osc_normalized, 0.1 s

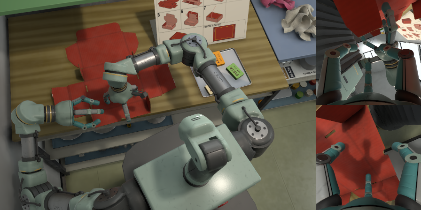R 428 34 33, -7 -2 -100, -33 94 0, 119, tips 0 -68 147, 59 34 147, -58 34 147. L 409 144 119, -26 -90 -34, 97 -23 -12, 60, tips 0 38 147, 32 -19 147, -33 -19 147. Base. Camera -37 176 1116, 34 -22 -91, -47 -88 4

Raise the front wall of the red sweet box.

[-0.006, 0.003, -0.043, 0.000, 0.000, 0.000, -0.69, 0.000, 0.000, 0.000, 0.000, 0.000, 0.000, 0.000, 0.000, 0.000, -0.002, -0.006, -0.082, 0.000, 0.000, 0.000, 0.16, 0.000, 0.000, 0.000, 0.000, 0.000, 0.000, 0.000, 0.000, 0.000, 0.000, 0.000, 0.000]
